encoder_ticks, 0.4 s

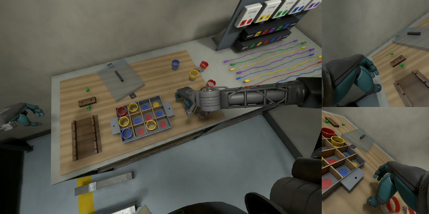R joints 100 68 -124 133 37 -54 75, 446 -224 111, 0 -1 -100, 99 17 0, 61, tips 15 9 124, 24 85 125, 6 85 125, -10 40 66. L joints 65 81 -68 109 67 -56 32, 546 420 200, 0 0 -100, -100 1 0, 27, tips 15 -26 124, 23 -68 125, 6 -68 125, -10 -40 66. Torso joints 416. Base. Camera 216 -20 697, 38 -14 -91, -34 -94 0
3181,2825,641,3556,2467,1433,2903,61,15,9,124,24,85,125,6,85,125,-10,40,66,2790,2975,1270,3283,2812,1414,2412,27,15,-26,124,23,-68,125,6,-68,125,-10,-40,66,416,0,0,2048

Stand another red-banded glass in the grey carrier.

3193,2958,653,3457,2743,1635,2366,61,15,8,124,24,85,125,6,85,125,-10,41,65,2790,2974,1270,3282,2811,1413,2412,27,15,-25,124,23,-68,125,6,-68,125,-10,-40,66,417,0,0,2048
